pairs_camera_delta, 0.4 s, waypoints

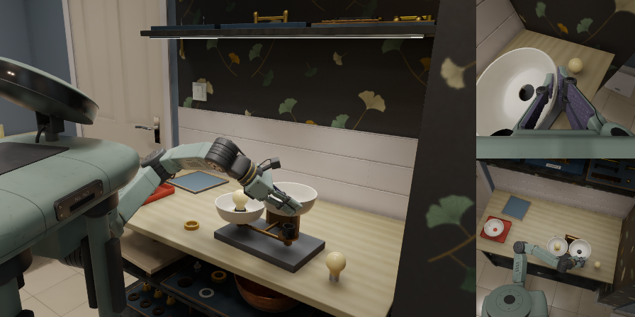R 147 130 1018, 77 56 29, -3 49 -87, 6. Base. Camera 1455, 1 -96 -29

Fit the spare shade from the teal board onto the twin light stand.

position x=+2 y=+40 z=+2 rotation rx=-0.1 ry=+1.4 rz=+0.5 grip=-6 | base forward=+0 left=+0 turn_left=+0.0
